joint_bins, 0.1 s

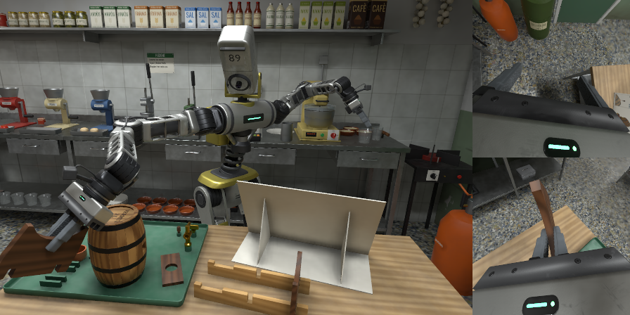R joints 117 90 -121 69 -139 72 58, 326 -805 1045, -2 -78 -63, -93 -22 30, 12. L joints 47 111 -28 123 -96 74 52, 375 473 1167, 55 29 -78, 46 -89 0, 110. Torso joints 444. Base. Camera 987 -884 1403, -71 64 -29, 67 75 2

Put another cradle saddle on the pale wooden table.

128 125 132 137 132 139 129 0 128 128 128 128 128 128 128 255 128 128 128 128
